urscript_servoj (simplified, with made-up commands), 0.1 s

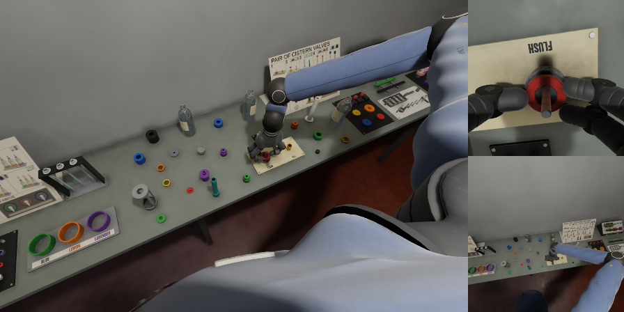R joints 79 56 -116 112 -59 -20 59, 591 -361 38, 3 -1 -100, 12 99 -1, 32, tips 0 -29 159, 15 26 160, -15 25 160. Torso joints 908. Base. Head -21 57. Camera 122 -34 890, 51 -19 -84, -36 -93 0
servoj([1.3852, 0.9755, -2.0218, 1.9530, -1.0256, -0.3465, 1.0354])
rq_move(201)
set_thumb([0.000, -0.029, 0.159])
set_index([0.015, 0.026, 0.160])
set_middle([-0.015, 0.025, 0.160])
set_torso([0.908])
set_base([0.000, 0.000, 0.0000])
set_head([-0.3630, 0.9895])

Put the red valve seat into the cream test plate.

servoj([1.3764, 0.9729, -2.0222, 1.9472, -1.0184, -0.3506, 1.0308])
rq_move(225)
set_thumb([0.000, -0.024, 0.157])
set_index([0.015, 0.023, 0.159])
set_middle([-0.015, 0.021, 0.159])
set_base([0.000, 0.000, -0.0001])
set_head([-0.3602, 0.9888])
